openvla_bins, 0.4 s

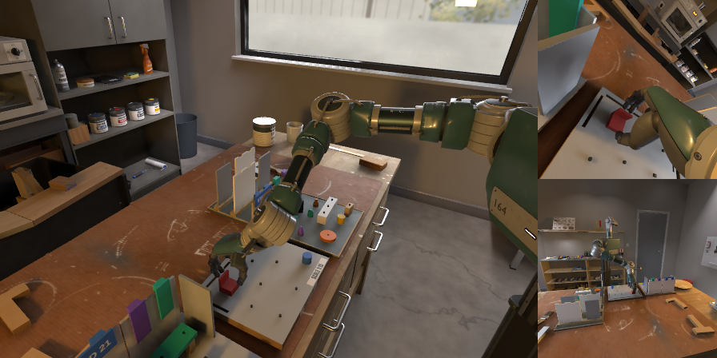R -96 234 783, -4 86 51, -87 -28 41, 45, tips 15 17 124, 24 77 125, 6 77 125, -10 40 66, -21 39 60. Base. Camera 656, 2 -87 -49

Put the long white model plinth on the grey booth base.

167 92 159 127 127 126 120 128 128 128 128 128 128 128 128 128 128 128 128 128 128 128 128 128 128
